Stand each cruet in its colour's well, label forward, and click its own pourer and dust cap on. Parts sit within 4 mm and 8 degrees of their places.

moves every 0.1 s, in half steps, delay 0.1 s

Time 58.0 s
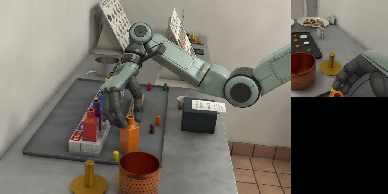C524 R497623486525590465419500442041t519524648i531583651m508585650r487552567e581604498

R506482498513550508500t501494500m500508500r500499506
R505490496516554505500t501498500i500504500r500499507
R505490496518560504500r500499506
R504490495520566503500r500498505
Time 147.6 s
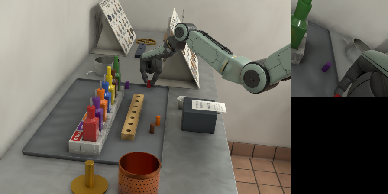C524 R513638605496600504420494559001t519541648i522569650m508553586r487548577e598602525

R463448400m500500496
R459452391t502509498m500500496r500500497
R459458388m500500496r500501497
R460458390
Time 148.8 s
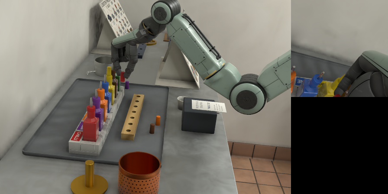C524 R487607534496600504420494559002t519541648i522569650m508554576r486551567e579604494

R459456391
R459456391
R460462390497498500500
R461468391
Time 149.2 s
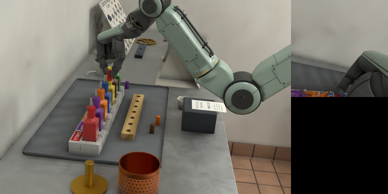C524 R478598510496600504420495559002t519541648i522569650m508554576r486552567e571597482

R463488400
R467512412
R479530446
R492536479
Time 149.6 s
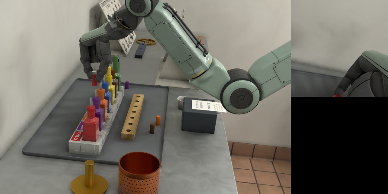C524 R470597489496600503419495559002t519541648i522569650m508554576r486552567e567594472

R500524497
hold
hold
hold
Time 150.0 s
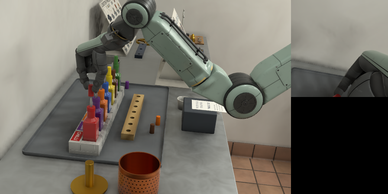C524 R470601488496600503419495559002t519541648i522569650m508554576r486552567e569596472

R500508500
R501516502
R501526502
R501532502
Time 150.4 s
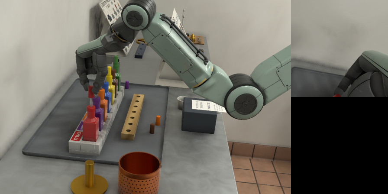C524 R470603488496600503419495559002t519541648i522569650m508554576r486552567e570598472

R500532500
R500524500
R500514500
hold
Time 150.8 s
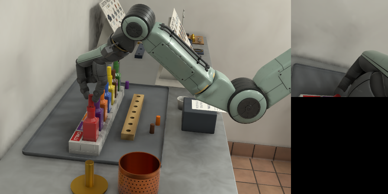C524 R470609488496600503419495559002t519541648i522569650m508554576r486552567e572600472

hold
Rt501505499i500496499
R500500500t500499500i500499500
Ri500501500
Rt500499500
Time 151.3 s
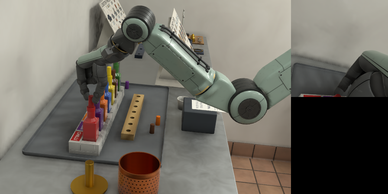C524 R470609488496600503419495559003t519540648i521570650m508554576r486552567e572600472

Ri500501500
Rt501499500i500501500
Rt500496500i499504500
Rt500495500i499505500
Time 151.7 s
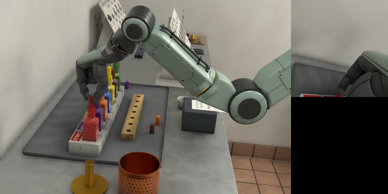C524 R470609488496600503419495559005t519538648i521571650m508554576r486552567e572600472

Rt500497500m500500502r500499502
R500496500t500503500i500498500m499498514r500497513
R500478500t501506500i501495500r500497512
R500462500
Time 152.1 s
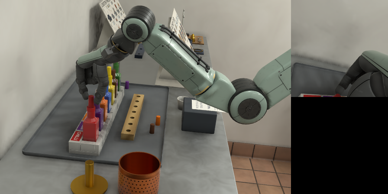C524 R470609488496600503419495559007t519536649i521574650m508552584r487549574e571599472

R500468500t500505500i500495500
R500484500t500504500i500495500
Rt500504500
Rt500504500i501495500
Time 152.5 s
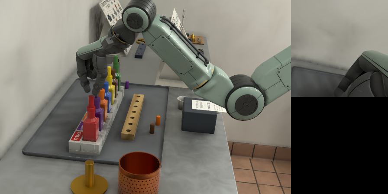C524 R470603488496600503419495559000t520543649i522568650m508552590r486549579e570597472

R500502500t500504500i501495500
Rt500504500
R500502500t500504500
R500504500t500501500
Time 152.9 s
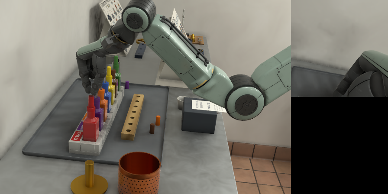C524 R470603488496600503419495559000t520547649i523563651m508552590r486549579e570597472

R500506500t500507498i501491498m500500498r500500499
R500506500t500504498i500494498m501499496r500500496
R500514500t501505498i501494498
R500522500t500504499i500497499m500500496r500500496
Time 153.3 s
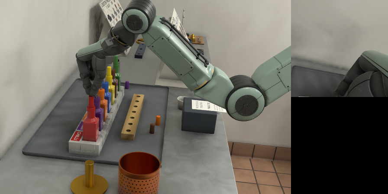C524 R470605488496600503419495559000t519546649i523561650m508552587r487549577e571598472

R502528499t501507499i501497499
R500536500502500499500t501513497i501491497m500501498
R498538501t502514496i502489496m500501498r500501499
R498536501t501509497i501494498
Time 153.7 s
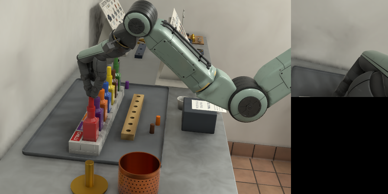C524 R470606487494600503419493559000t519548649i523561650m508552584r487549574e571599472

R498536501t502517494i503484494m500500498r500501499
Rt504526489i505474488m500500497r500501497
R498532501t503525490i504475489m500500497
R498518501t502515494i502485494m501500500r500499500
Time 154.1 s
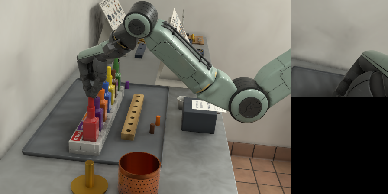C524 R470606487494600503419493559000t519549648i523561650m508553581r486550572e571599472

R498498501t501496499i499507500m500500506r500498505
R502478499t501483500i497521501m500500507r500498508
R515462494t501482501i497522501m499500507
R555476477i498514500r500500504
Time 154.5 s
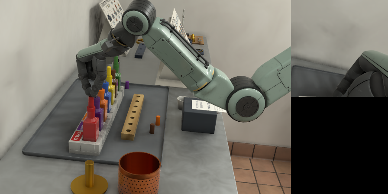C524 R470603487496600503419495559003t520540648i521573651m508553586r487548577e570597471

R591508462
R602544456i500500499m500500501
R599568456
R592584459
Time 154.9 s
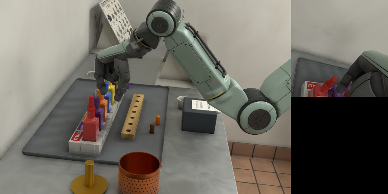C524 R489607479495600504419494559017t520530649i520581650m508553589r487548580e586611467

R585592464
R568598471
R549598479
R527578490
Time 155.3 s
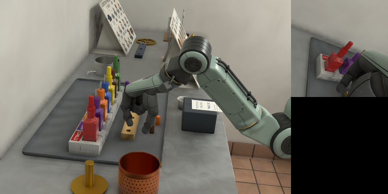C524 R506627472495600504419494559018t520530649i520581650m508553590r487548580e607623466

R509554496
R502528499
hold
hold
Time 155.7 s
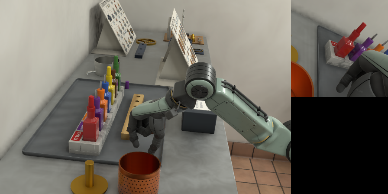C524 R508637471496600503419495559018t520530649i520581650m508553590r487548580e611625466

hold
R498512501t499505500i500497500
R498524501t499507500i500496500
R501528502t500506500i501496500
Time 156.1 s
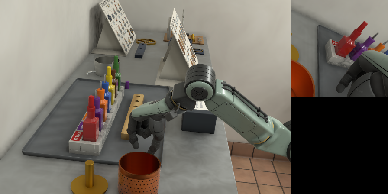C524 R508640471496600503419495559013t519534649i520579650m508552590r487548580e612626467

R501526502t500506500i500495500
R500518500t500505500i500495500
R500510500t500505500
Rt500505500i501495500
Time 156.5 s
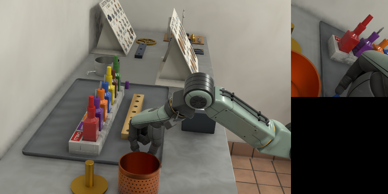C524 R508644471496600503419495559004t519540649i521574650m508552590r487548580e614626467

Rt500505500i501495500
Rt500501500i500499500
Rt500505498i500496498m500500499r500500499
Rt501508497i501493497m500500496r500500497
